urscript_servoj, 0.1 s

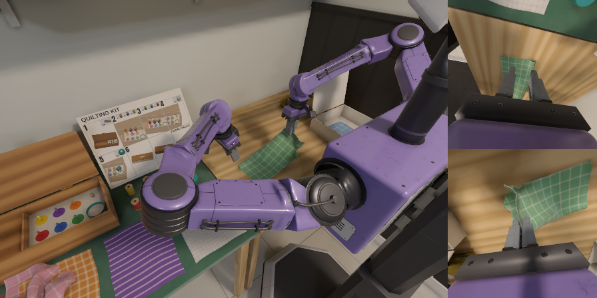R joints 129 30 54 115 -42 -74 90, 425 -85 140, 0 4 -100, 1 100 4, 7. L joints 128 69 54 123 -44 -82 -17, 422 211 159, 2 -31 -95, 100 5 0, 30. Torso joints 691. Base. Camera -65 541 717, 64 -38 -67, -53 -85 -2
servoj([2.2439, 0.5249, 0.9381, 2.0089, -0.7388, -1.2972, 1.5647]) # right
rq_move(235) # right
servoj([2.2399, 1.2060, 0.9416, 2.1508, -0.7663, -1.4370, -0.3001]) # left
rq_move(174) # left
set_torso([0.691])
set_base([0.000, 0.000, 0.0000])

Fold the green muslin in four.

rq_move(240) # right
